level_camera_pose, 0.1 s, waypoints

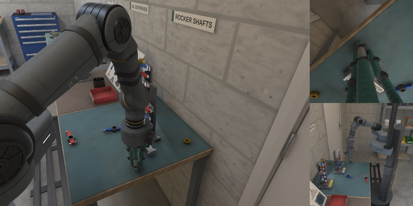R -52 583 509, 0 100 0, -86 0 -51, 25. Base. Camera 608, 2 51 86, 100 -3 0
R487646377500600500414500449025 B500500500

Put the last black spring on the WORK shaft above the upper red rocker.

R487645377500600500414500449020 B500500499
